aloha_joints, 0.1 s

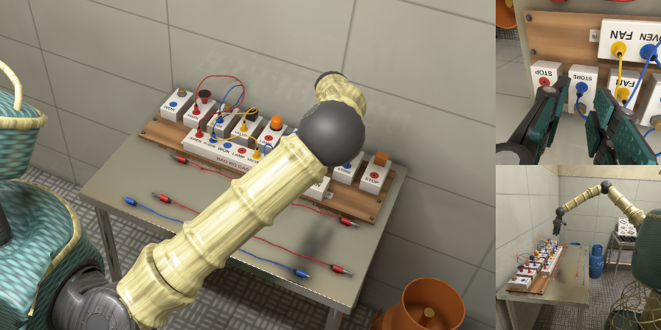R joints 135 29 21 90 -61 -49 43, 875 -374 1047, 24 -17 -96, 20 97 -12, 30. Torso joints 650. Base. Camera -319 -665 2198, 62 30 -72, 47 -88 4
[2.362, 0.510, 0.361, 1.568, -1.072, -0.863, 0.754, 0.27, 0.650, 0.000, 0.000, 0.000]

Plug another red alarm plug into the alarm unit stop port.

[2.387, 0.487, 0.368, 1.567, -1.082, -1.053, 0.523, 0.27, 0.651, 0.000, 0.000, -0.001]
